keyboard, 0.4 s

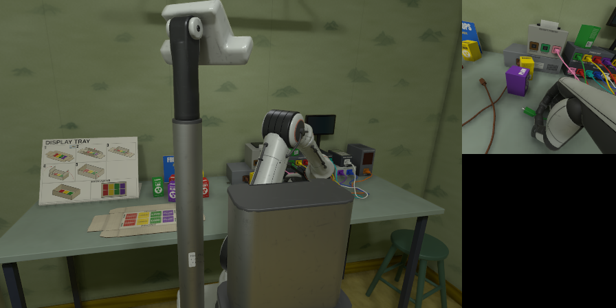R 240 573 1200, -42 91 2, 3 -1 100, 0, tips 25 56 154, 26 75 157, 9 64 89, -15 62 79, -32 60 72. Base. Camera 1391, 0 27 96, 100 -1 0

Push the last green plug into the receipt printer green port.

> r1 z9 thumb -3 -30 10 index -6 33 11 middle 0 -2 11 ring 0 -4 10 little 0 -3 8
